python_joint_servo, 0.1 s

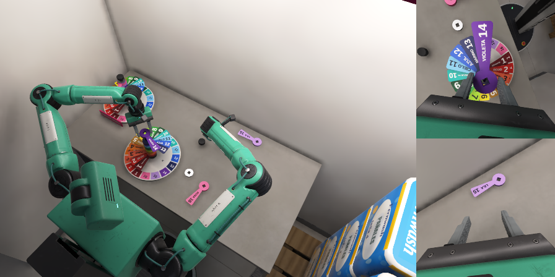R joints 109 14 -119 87 -106 68 97, 727 -65 137, 53 -18 -83, -32 -95 0, 64. L joints 113 60 -100 119 -62 86 -63, 459 234 231, -14 -22 -97, -85 53 0, 49. Torso joints 618. Base. Camera 14 -452 1371, 43 31 -84, 58 -82 -1
right.servo_j([1.899, 0.248, -2.081, 1.520, -1.846, 1.181, 1.697])
right.gripper.move(0.064)
left.servo_j([1.965, 1.039, -1.743, 2.076, -1.086, 1.504, -1.102])
left.gripper.move(0.049)
torso.move(0.618)
base.move(0.000, 0.000, 0.000)

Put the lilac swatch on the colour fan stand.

right.servo_j([1.861, 0.187, -2.133, 1.365, -1.838, 1.252, 1.841])
left.servo_j([1.964, 1.032, -1.743, 2.075, -1.087, 1.498, -1.095])
left.gripper.move(0.042)
torso.move(0.617)
